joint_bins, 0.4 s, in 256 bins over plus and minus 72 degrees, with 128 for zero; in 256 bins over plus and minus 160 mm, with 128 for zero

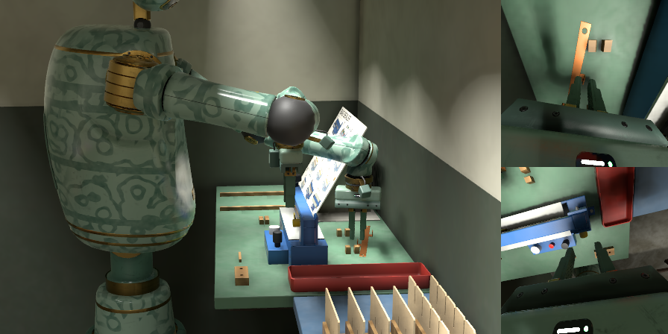R joints 83 24 -92 114 -136 107 -124, 366 -57 987, -1 0 -100, -1 -100 0, 38. L joints 60 9 -62 52 82 -102 -35, 553 111 848, -1 0 -100, -97 23 1, 14. Torso joints 391. Base. Camera 209 -1718 1425, 4 98 -21, 100 -5 -1

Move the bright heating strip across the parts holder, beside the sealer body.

128 128 128 128 128 128 128 88 127 126 128 124 126 132 124 31 128 128 128 128
